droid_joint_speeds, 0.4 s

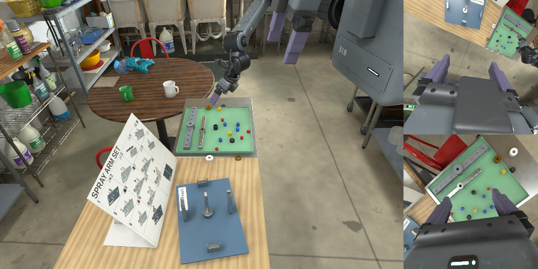R joints 87 78 -119 124 -58 -47 -9, 385 -448 1062, 37 -34 -87, -67 -74 0, 94. L joints 150 25 -97 127 -62 43 -155, 306 25 1454, 15 -13 -98, 1 -99 13, 94. Torso joints 625. Base. Camera 538 587 1687, -4 -78 -63, -99 12 -8

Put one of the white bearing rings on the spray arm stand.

[-0.10, 0.26, -0.03, -0.21, 0.50, 0.11, -0.65, 0.43, 0.00, 0.00, 0.00, 0.00, 0.00, 0.00, 0.00, 0.00, 0.000, 0.000, 0.000, 0.000]
